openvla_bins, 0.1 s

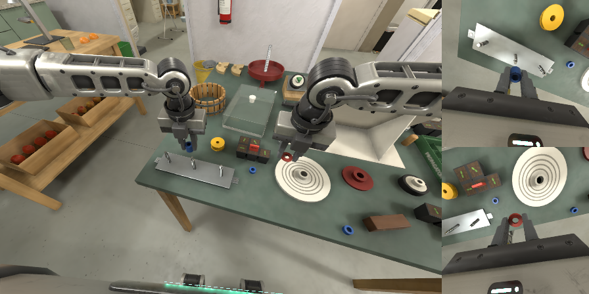R 177 20 427, 3 57 82, 95 25 -21, 28. L -95 -5 485, 0 64 77, 100 6 -5, 22. Base. Camera 513, 0 -64 -77

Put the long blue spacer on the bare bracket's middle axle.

128 128 128 128 128 128 0 128 134 135 128 128 128 1 128 128 128
